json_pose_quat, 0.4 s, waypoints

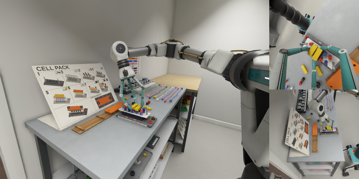R 475 -157 79, -39 3 -92, 92 -9 -39, 55, tips 0 -32 199, 30 17 200, -31 17 200. Base. Camera 278 393 325, 35 -90 -27, -93 -37 5
{"arm": {"position": [0.475, -0.157, 0.079], "rotation": [0.142, -0.727, -0.658, 0.136], "gripper": 0.055, "thumb": [0.000, -0.032, 0.199], "index": [0.030, 0.017, 0.200], "middle": [-0.031, 0.017, 0.200]}, "base": [0.000, 0.000, 0.000]}

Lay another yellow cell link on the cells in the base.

{"arm": {"position": [0.475, -0.157, 0.093], "gripper": 0.040, "index": [0.020, 0.015, 0.198], "middle": [-0.020, 0.015, 0.198]}}
